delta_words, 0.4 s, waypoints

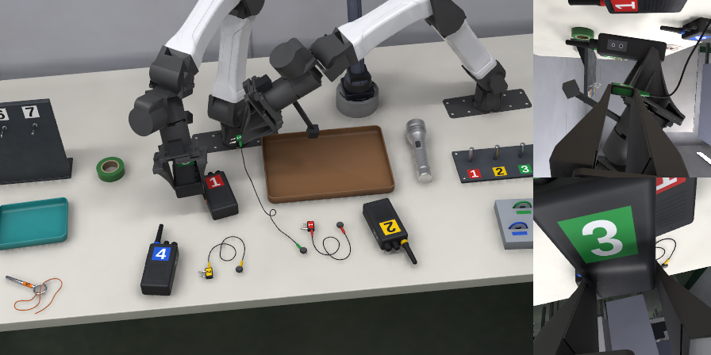R -226 1314 1279, 14 88 -45, 99 -9 13, 58. L -103 1254 1347, -86 49 -15, 9 -14 -99, 22. Camera 1406, -3 72 70, 100 5 0

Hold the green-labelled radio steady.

R right 31 up 13 near 7 tipnear 2 tipright 3 close 10 L left 13 down 5 away 1 tipnear 1 close 10
